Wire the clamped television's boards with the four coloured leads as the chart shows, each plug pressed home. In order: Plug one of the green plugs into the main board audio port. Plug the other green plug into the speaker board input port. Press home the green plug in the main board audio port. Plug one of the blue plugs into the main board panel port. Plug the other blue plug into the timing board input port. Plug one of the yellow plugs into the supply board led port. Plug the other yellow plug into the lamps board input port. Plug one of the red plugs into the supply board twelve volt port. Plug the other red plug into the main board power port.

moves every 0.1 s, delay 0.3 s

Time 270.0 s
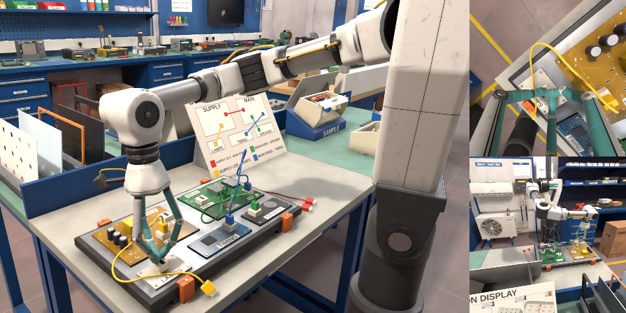C522 R466615399509599492535504594000t500491699i500499696m501509698e514535475

Rt500508499
Rt500514494i489495495m513487493
Rt500523490i477488488m527481486
Rt500529486i469483482m535477479
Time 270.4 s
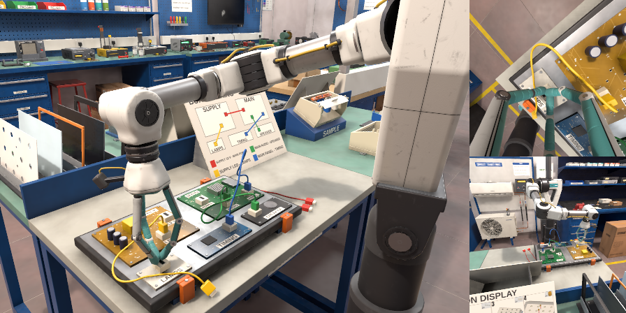C522 R466614399509599492535504594000t500491701i501500699m496507701e513534475

Rt500524489i476487487m529481484e499494502
Rt500514494i486494494m516486492e495482503
Rt500517492i484493492m516483490e491470503
Rt500527488i474486485m527476482e490466502
Rt500529486i472485483m529475480e491468501
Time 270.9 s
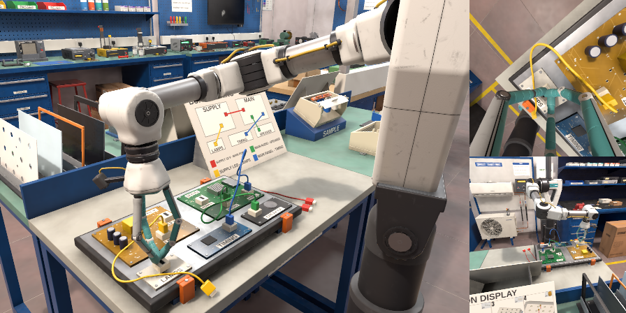C522 R466615399510599492535504594000t500493700i499498697m501508699e513534475

Rt500529487m529475481
hold
Ri473485484m529475481
hold
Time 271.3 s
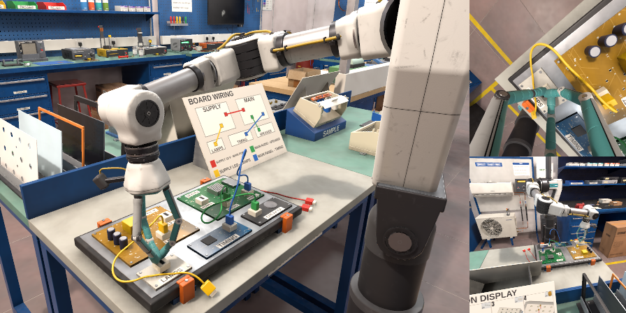C522 R466615400510599492535504594000t500492700i498498697m501507699e510524476

hold
R501496498t500526488i475487485m528478482
R501492498t500513493i489496493m513486490
R501485498500501501500t500492498i512509501m490499498
R502480498500504501500t500480500i525517503m478507500
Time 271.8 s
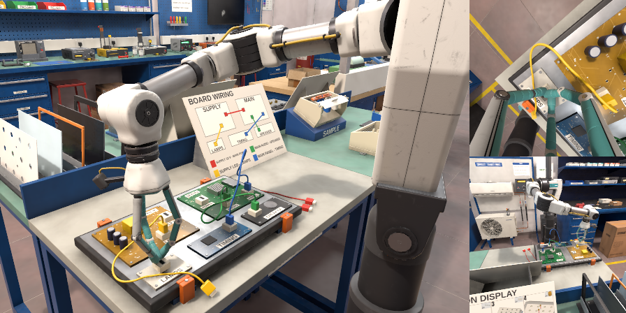C522 R466615400510599492535504594000t500492700i498498697m501508699e510522476

R505477496499510502500t500481502i525517505m478507502
R510478494499519503500i515509503m486503502
R516482491498530506500t500498501m494499501
R520487488498539508500t500501500
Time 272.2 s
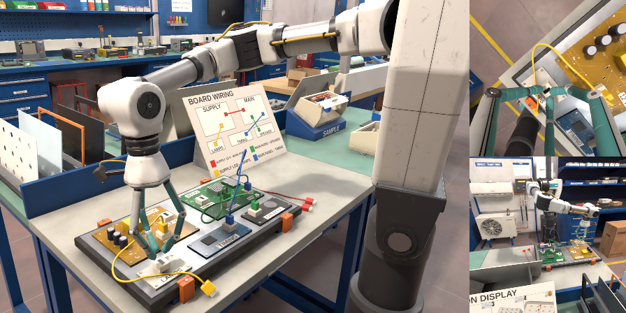C522 R466610399508599492537505593026t500478699i515510698m487512698e510520476

R523490486499545509500i500499500
R524492484500548510500
R525494484502549510500
R525496484503550510500t500501500
